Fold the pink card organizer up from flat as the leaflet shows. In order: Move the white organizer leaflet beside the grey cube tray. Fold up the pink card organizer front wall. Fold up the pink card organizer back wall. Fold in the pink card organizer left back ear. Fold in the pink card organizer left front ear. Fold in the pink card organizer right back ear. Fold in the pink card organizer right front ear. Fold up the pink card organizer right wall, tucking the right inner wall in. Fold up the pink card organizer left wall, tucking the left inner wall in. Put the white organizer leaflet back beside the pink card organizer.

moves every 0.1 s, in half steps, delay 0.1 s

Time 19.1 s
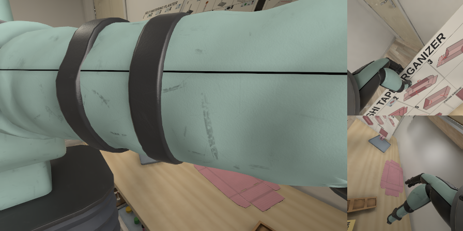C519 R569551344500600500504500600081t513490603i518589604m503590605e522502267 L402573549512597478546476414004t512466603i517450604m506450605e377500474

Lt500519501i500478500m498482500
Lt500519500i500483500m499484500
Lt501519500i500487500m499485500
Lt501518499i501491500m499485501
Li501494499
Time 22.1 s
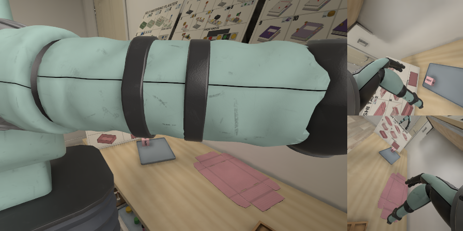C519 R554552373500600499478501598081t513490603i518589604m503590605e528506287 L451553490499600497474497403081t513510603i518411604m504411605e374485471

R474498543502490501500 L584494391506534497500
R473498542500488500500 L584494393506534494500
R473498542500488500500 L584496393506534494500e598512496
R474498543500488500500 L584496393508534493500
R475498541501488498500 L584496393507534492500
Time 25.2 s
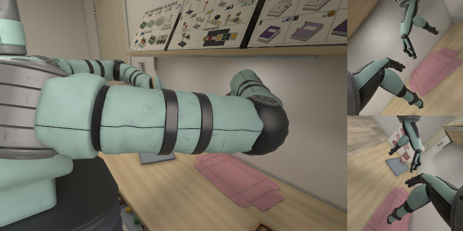C519 R538566404501600498453502588081t513490603i518589604m503590605e529524316 L511566418517598509414519453081t513510603i518411604m504411605e436514461

R496538498e507550504 L496538498500500500500e506556506
R496538498e508548502 L498538499e508554507
R498536499e509548500 L500536500e508552507
R498534499e510548503 L498536499e508552507
R498534499e511546501 L498534499e508550507
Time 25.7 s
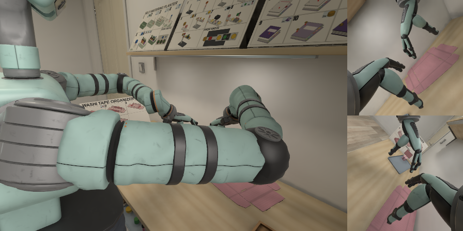C519 R538577404500600498453502588081t513490603i518589604m503590605e531537315 L511577418516598509414519453081t513510603i518411604m504411605e438528463

R498536499e511546501 L498536499e510552508
R498538499e512548502 L496536498e510554508
R497538501e512550502 L498540499499500502500e511554508
R498540499e512552502 L498542499e511556508
R498538499e512550502 L498538499e511554508
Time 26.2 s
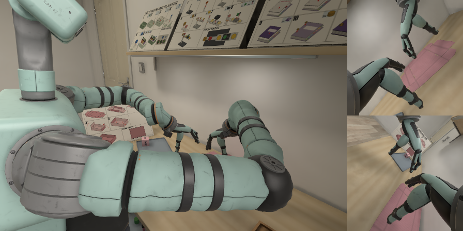C519 R538589404500600498453502588081t513490603i518589604m503590605e534550315 L511588418516598508413518453081t513510603i518411604m504411605e441543465

R498536499e512548502 L498536499e512554507
R498534499e514546503 L496534498e514552508
R496538498e515548501 L496538498e514554508
R496540498e515550501 L498540499e514554508
R497536501e514548503 L498536499e516552509
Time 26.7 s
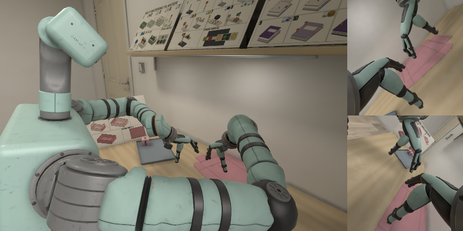C519 R538600404500600498453502588081t513490603i518589604m503590605e538563314 L511599418516598508413518453081t513510603i518411604m504411605e444557467

R498534499e516548504 L498534499e516552509
R498534499e517548502 L498536499e518552510
R498538499e517550502 L498538499e519554508
R498536499e517550502 L496536498e520550509
R496528498e519544503 L496528498501500498500e522540510
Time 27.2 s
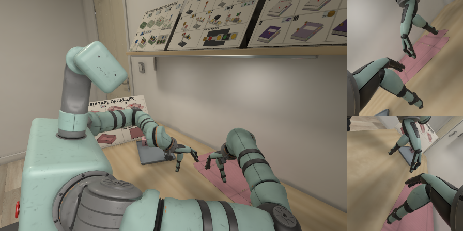C519 R538611404500600498453502588081t513490603i518589604m503590605e543576314 L511610418516598508413518453081t513510603i518411604m504411605e449572470

R496518498e519538503 L496518498e522530510
R496506498501500498500e511524504 L496508498e515516506
R496498498e504508502 L496498498
hold
hold
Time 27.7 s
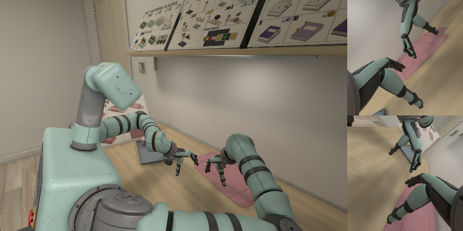C519 R538614403501600499453502588081t513490603i518589604m503590605e547583313 L511613418517598509414519453081t513510603i518411604m504411605e453577472

hold
L500502500500500500500
hold
Le503474499
Le504442500
